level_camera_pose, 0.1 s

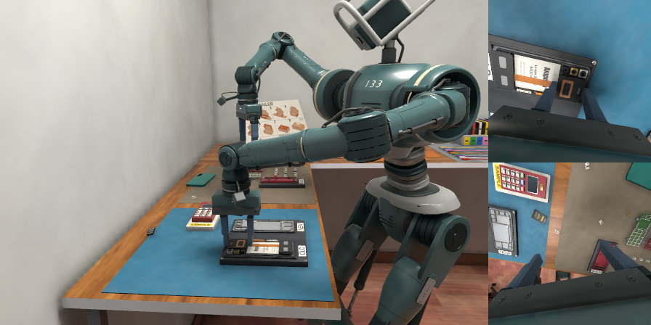R 7 219 1226, -1 100 -1, -31 0 95, 110. L -29 394 834, 0 100 0, -99 0 12, 47. Base. Camera 429, -1 23 97, 100 4 0
R502555556499600499469500595110 L493599459500600500401500512047 B500500500

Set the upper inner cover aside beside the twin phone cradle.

L493598459500600500401500512044
